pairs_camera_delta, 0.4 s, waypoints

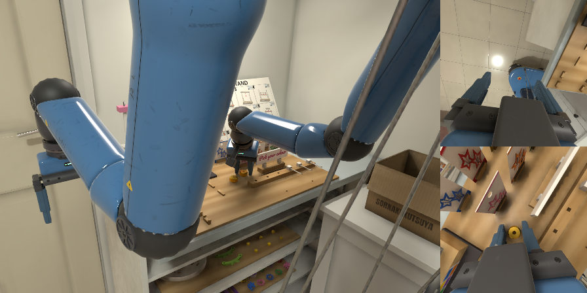R 81 78 1021, 9 69 71, 96 12 -24, 36. L -295 124 617, -2 93 37, 82 -20 54, 94. Base. Camera 483, 2 -93 -37

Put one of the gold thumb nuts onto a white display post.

R: position x=+0 y=+4 z=+2 rotation rx=+0.1 ry=-0.1 rz=+0.1 grip=-36 | L: position x=+0 y=+0 z=+0 | base forward=+0 left=+0 turn_left=+0.0
